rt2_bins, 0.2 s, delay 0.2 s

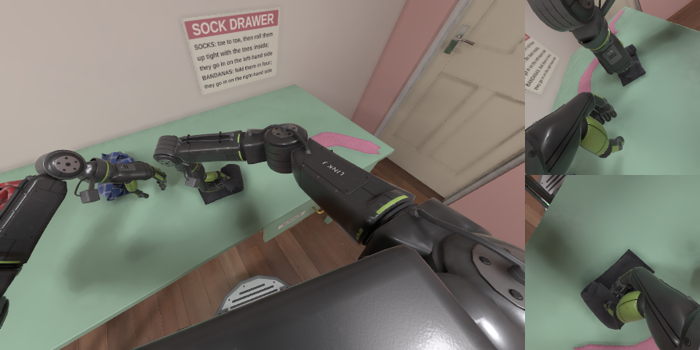R 488 -13 219, 23 -84 -50, -14 48 -87, 3, tips 19 41 123, 20 61 126, 4 58 124, -13 53 121, -28 55 110. L 507 225 232, 1 0 -100, -39 92 -1, 38, tips 15 -20 124, 21 -73 125, 4 -73 126, -12 -73 122, -28 -76 109. Base. Head -18 52. Camera 95 -20 724, 58 -19 -79, -31 -95 0

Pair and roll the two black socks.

0 128 129 129 127 127 128 255 128 128 128 128 128 128 128 128 128 128 128 128 128 128 128 128 128 128 128 128 128 153 128 128 128 128 128 128 128 128 128 128 128 128 128 128 128 128 128 128 128 128
